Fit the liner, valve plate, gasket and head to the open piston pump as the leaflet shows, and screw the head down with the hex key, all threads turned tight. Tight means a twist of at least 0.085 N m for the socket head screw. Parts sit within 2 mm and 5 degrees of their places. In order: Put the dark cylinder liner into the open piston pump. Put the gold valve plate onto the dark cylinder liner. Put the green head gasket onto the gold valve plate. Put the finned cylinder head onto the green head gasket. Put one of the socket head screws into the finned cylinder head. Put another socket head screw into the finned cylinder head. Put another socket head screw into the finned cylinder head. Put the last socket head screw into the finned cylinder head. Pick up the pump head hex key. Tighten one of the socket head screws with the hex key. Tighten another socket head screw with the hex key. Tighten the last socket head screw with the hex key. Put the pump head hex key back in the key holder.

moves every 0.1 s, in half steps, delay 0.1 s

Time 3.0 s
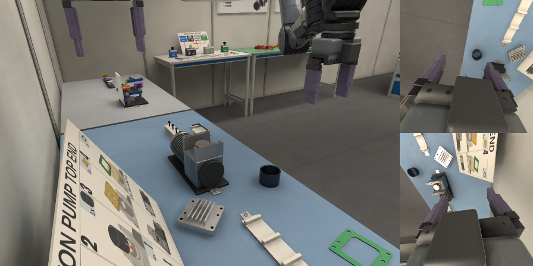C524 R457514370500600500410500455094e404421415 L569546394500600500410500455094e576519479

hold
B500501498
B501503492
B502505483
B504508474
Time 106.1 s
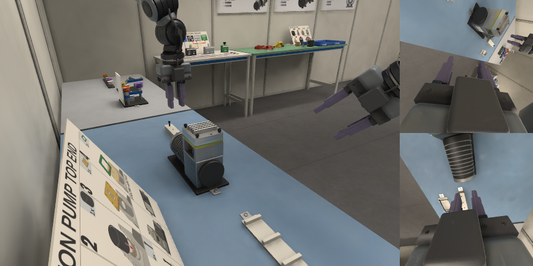C524 R475565447500600500411500455026e428461491 L564554378447571546447429547058e656457368

R475534595
R476536594
R475538592
R475540589e511514608
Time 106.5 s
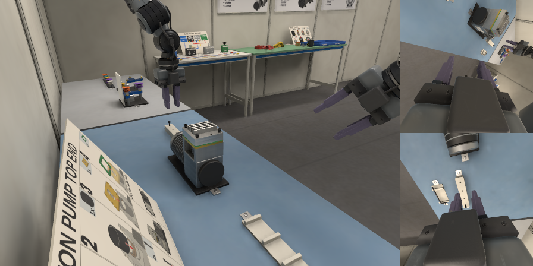C524 R469572467501600500411500455026e425463512 L564554378447571546447429547058e656457368

R475544589
R478548585e523510597
R479550574e524512578
R481550563
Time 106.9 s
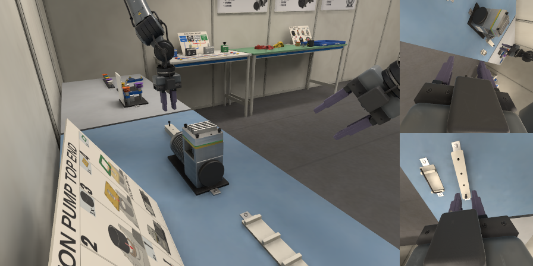C524 R464582487501600500411501455026e428466535 L563554378447571546447429547058e656457368

R486540545
R491528526
R497516510
hold
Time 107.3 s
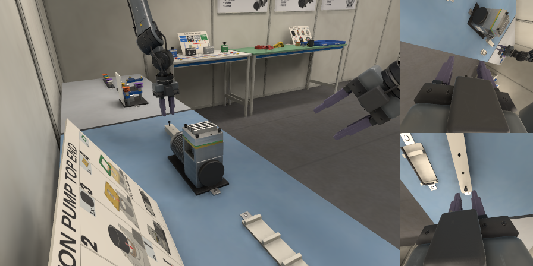C524 R461590497501600500411500455026e431467543 L564554378447571546447429547058e656457368

hold
hold
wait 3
R500504500
R500510500
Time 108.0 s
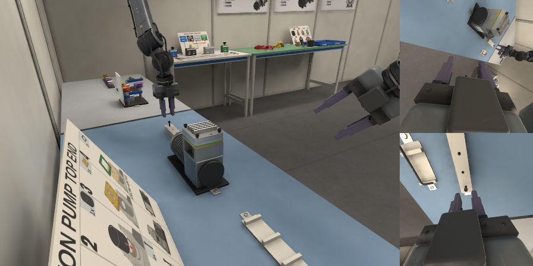C524 R461592497501600500411500455026e431467543 L563554378447571546447429547058e656457368

R502518499501502502500
R503522500
R500524500e504518495
R500522500e506518501
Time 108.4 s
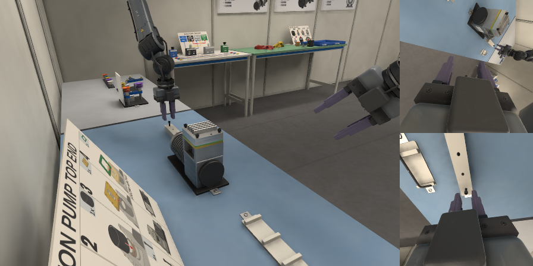C524 R461596497500600500410500456026e431470541 L564554378447571546447429547058e656457368

R500516500
R500510500
hold
hold
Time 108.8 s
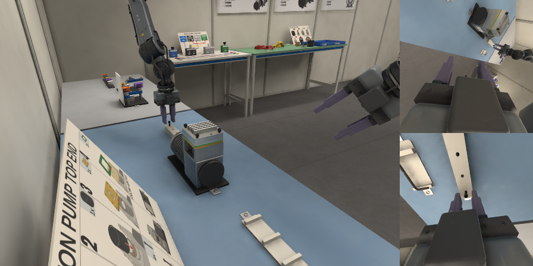C524 R461599497500600500410500456026e432473540 L563554378447571546447429547058e656457368

R500500500500500500474
hold
hold
hold
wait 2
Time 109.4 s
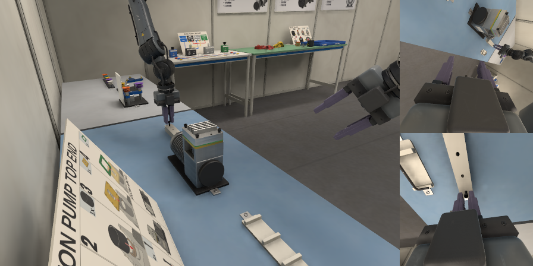C524 R461599497500600500410500456013e432473540 L564554378447571546447429547058e656457368

hold
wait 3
R500492500
R500484500
R500472500
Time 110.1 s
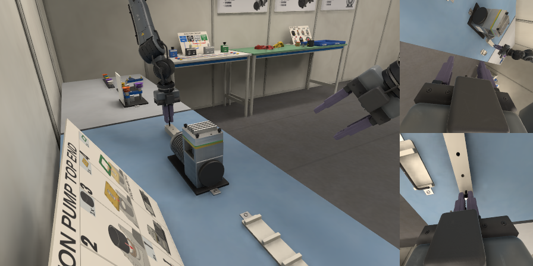C524 R461598497500600500410500456009e432472540 L564554378447571546447429547058e656457368

R500460500
R500450497
R503444490
R511440475
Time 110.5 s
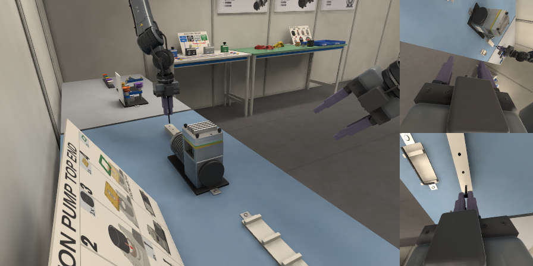C524 R461588497500600500410500456009e432468545 L563554378447571546447429547058e656457368

R520436459
R530438442
R535442428e474504423
R537448422e473506401
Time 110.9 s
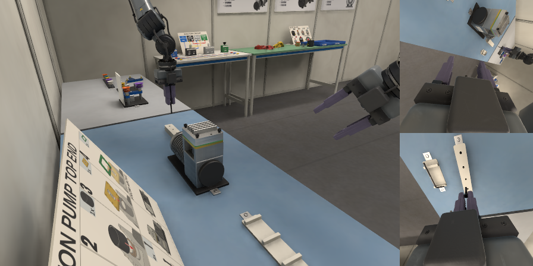C524 R467575487500600500410500456009e431466542 L563554378447571546447429547058e656457368

R538452419e478506390
R541456416
R541458414
R542460415e502488373
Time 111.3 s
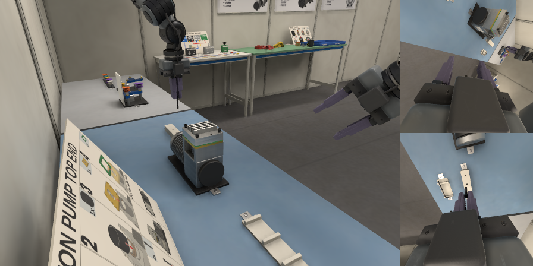C524 R475564469500600500410500456009e426467518 L563554378447571546447429547058e656457368

R542462415e506458365
R541464414e517446367
R542468411e529446376
R543472412e535458394
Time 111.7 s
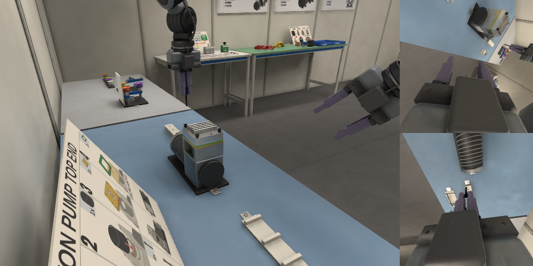C524 R484556449499600500410500456009e428460490 L563554378447571546447429547058e656457368

R543474412e542462404
R543482412e549464408
R541492414 Le498496497
R535504428
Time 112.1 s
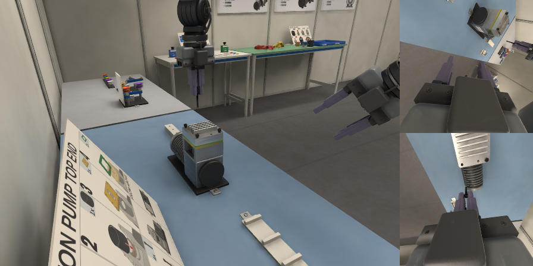C524 R494551430499600501410500456009e437451467 L563555378447571547447429547058e657457368

R526516447
R515522472
R505516489
R500510497
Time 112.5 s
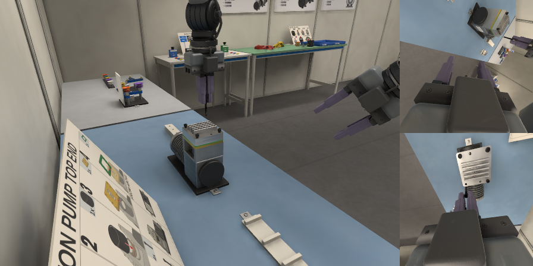C524 R499554420500600501410500456009e445452457 L564554378447571546447429547058e656456368

hold
R500500500
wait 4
R500504500
R500508500
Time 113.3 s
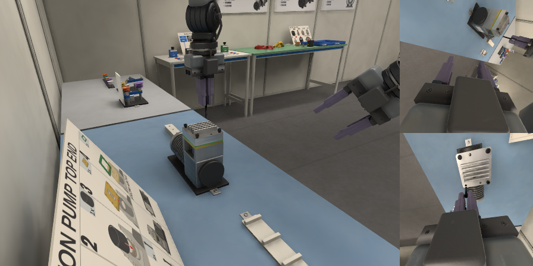C524 R499555420500600500410500456009e445453457 L564554378447571546447429547058e656456368

R500514500
R500518500
R500516500
R500514500
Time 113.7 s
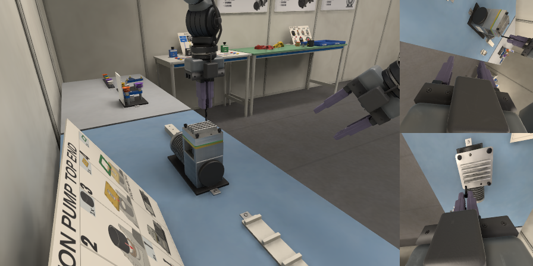C524 R499558420500600500410500456009e445455457 L564554378447571546447429547058e656456368

R500510500
R500506500
R500502500501498502500
hold
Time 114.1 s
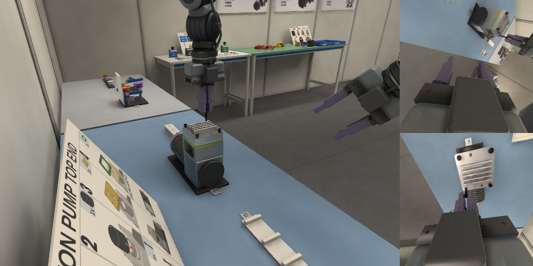C524 R499560420500600500410500456009e446457457 L564554378447571546447429547058e656456368

R500498500500500500500
hold
R500500500
R500506500
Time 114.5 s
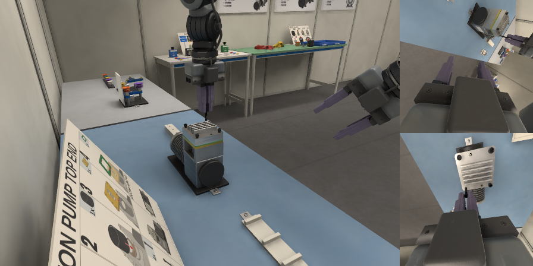C524 R499560420499600501410500455009e446457456 L563554378447571546447429547058e656456368

R500510500
R500516500
R500520500
R500520500
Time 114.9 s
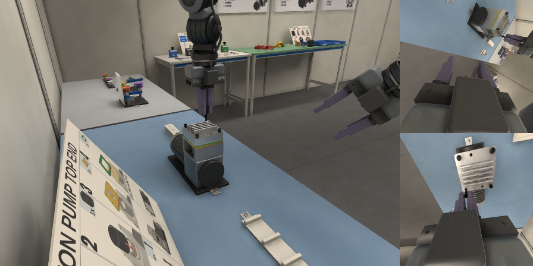C524 R499562420499600501411500455009e446458456 L563554378447571546447429547058e656456368

R500516500
R500512500
R500510500
R500506500
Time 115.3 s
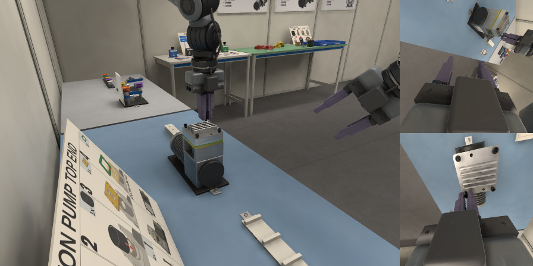C524 R499566420499600501410500455009e447461456 L564554378447571546447429547058e656456368

R500504500
hold
hold
hold
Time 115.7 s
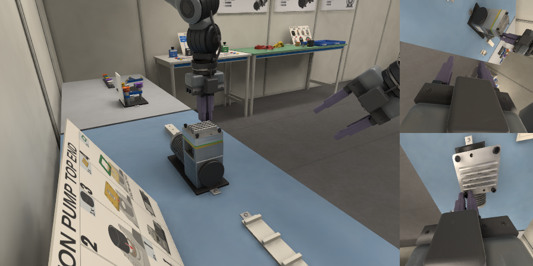C524 R499567420499600501411500455009e447461456 L564554378447571546447429547058e656456368

R500502500
R500506500
R500506500
R500504500
R499502498
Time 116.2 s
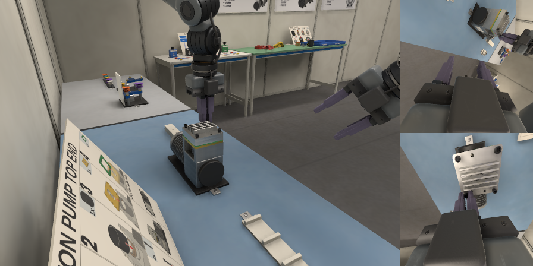C524 R499568420499600501411500455009e447462456 L564554378447571546447429547058e656456368

hold
hold
R499502498500500500511
R500500500
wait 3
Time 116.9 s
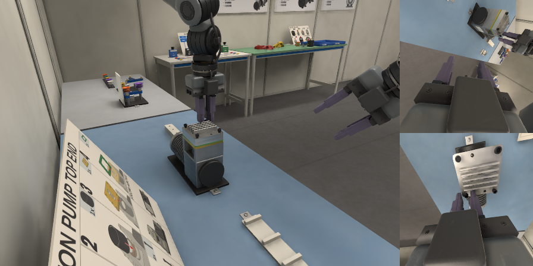C524 R499568420499600501411500455020e447462456 L564554378447571546447429547058e656456368

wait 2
R500492500
R500484503
R499474516
R500470534500500500505
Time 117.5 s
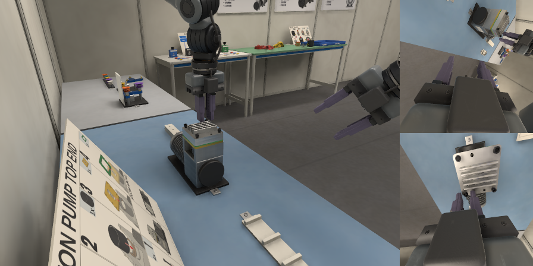C524 R499566421499600501411500455020e447461456 L564554378447571546447429547058e656456368

R500478559
R500492579e472492533
R499508592
R499522594
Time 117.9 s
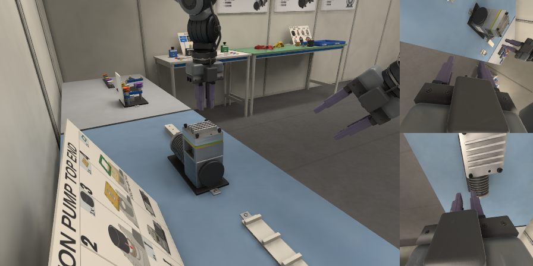C524 R499562433499600500411499455025e441458462 L564554378447571546447429547058e656456368

R500532596
R500536596
R501538593e479532547
R501542590e478546562
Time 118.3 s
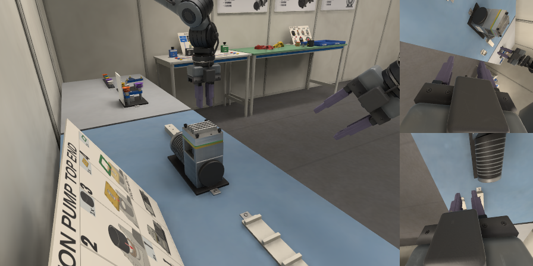C524 R498567451499600501411500455025e436465472 L564554378447571546447429547058e656457368

R500546589499500498500e480568598
R501548590e483574620
R499550587e493562623
R500556582e500550626
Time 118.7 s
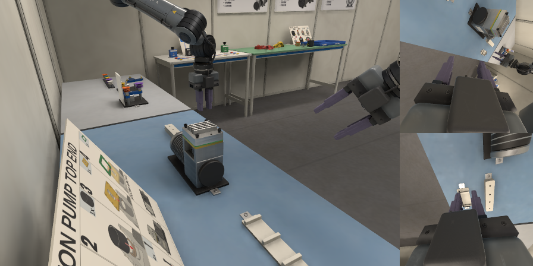C524 R499578473500600500410500455025e432478492 L564554378447571546447429547058e656456368

R500558572e507538616
R499556560e511526598
R498544538e511516571
R499530523e508508541
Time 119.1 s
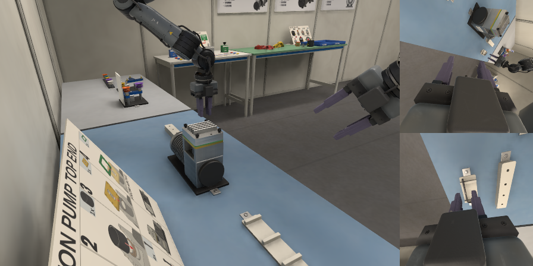C524 R499589488500600501411500455025e433486516 L564554379447571546447429547058e656457368

R499516508e504504516
hold
hold
hold
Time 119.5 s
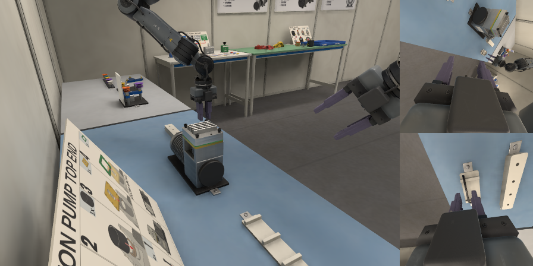C524 R498595493500600500411500455025e434488521 L564554378447571546447429547058e656457368

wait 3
R500516500
R502532499e512518506
R504544499e517526513
R503546500
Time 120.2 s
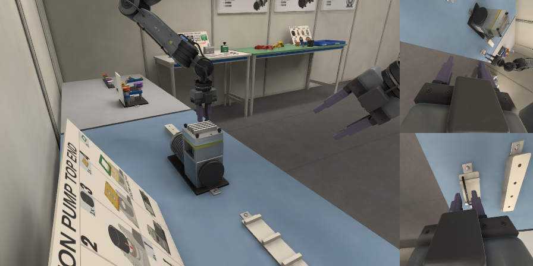C524 R498598492500600500411500455025e435490522 L563554378447571546447429547058e656456368

R500534500
R500518500
R501508502
R500502500
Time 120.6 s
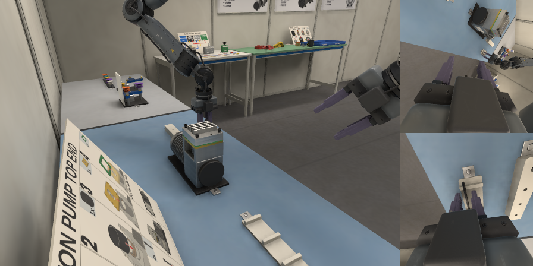C524 R499606492500600500411500455025e438493522 L563554378447571546447429547058e656456368

hold
hold
R500500500500500500475
hold
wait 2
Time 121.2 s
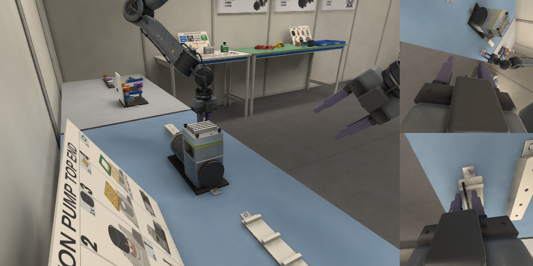C524 R498606492500600500411500455025e438494522 L564554378447571546447429547058e656456368

hold
hold
hold
hold
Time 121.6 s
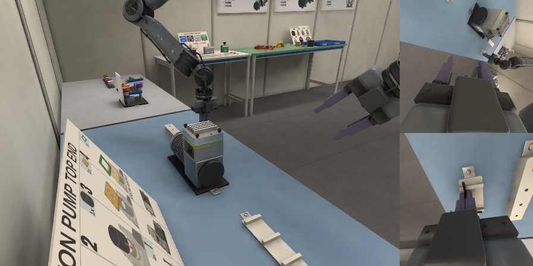C524 R498606492500600500411500455004e438494522 L564554378447571546447429547058e656456368

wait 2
R500490500500502500500 L492494513500500500467
R500478497499504498500 L481484528
R502458489495510494500 L466474549
R505438476493518490500 L455466564
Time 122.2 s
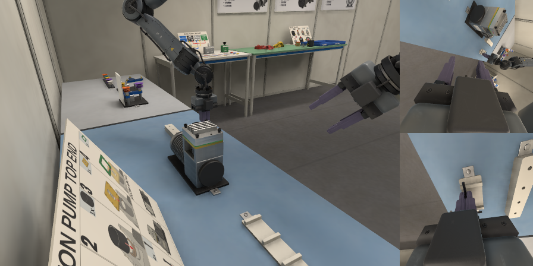C524 R499603492501600499409501458004e437492523 L561552383447571546447429547045e656456368

R507424458489528485500 L447462577
R510416441488536479500e482458520 L444460583
R511416430488538477500e481460508 L442462584
R511420423488538477500e486468501 L439464583
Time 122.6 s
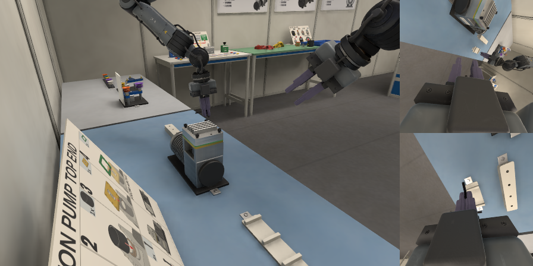C524 R500588483511599491403508476004e434484529 L551545398447571546447429547025e653458366

R514424421490538473500 L440468585
R515426418492536471500 L440472585
R512428415492536471500 L440482580e418544468
R516428412493536470500 L444494573e410542471
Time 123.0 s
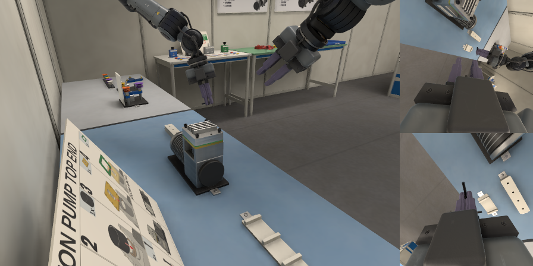C524 R503570466526594478404527502004e431478528 L537538416447571546447429547025e642466360

R517430411495536469500 L457502553e428536483
R519432410497534468500 L473504534e454528494
R521436409498532467500 L489504515
R522442408500532466500
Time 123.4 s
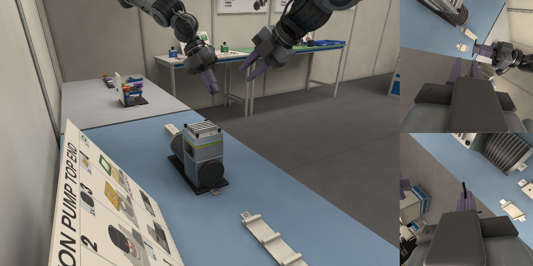C524 R508553444540584465419551528004e429476522 L527537429447571546447429547025e626474355

R526454410500530466500
R528464416499526468500e504514460 L500500500
R522480438500520476500e505514469
R515492459501514484500
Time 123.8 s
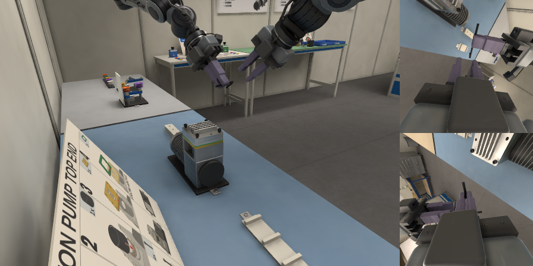C524 R513544425551573456441568544004e429478513 L527538429447571546447429547025e626475355

R509500481500506493500
R504500495
hold
hold
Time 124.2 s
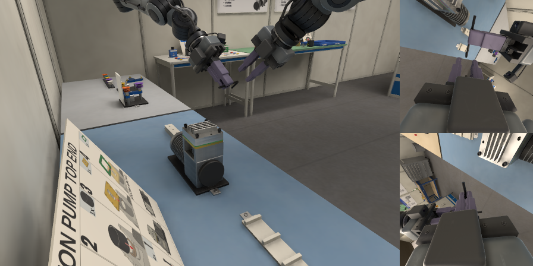C524 R515543421553571453446571546004e430480510 L527538429447571546447429547025e626475355

L497504502
L490512507
L485520513
L482524516
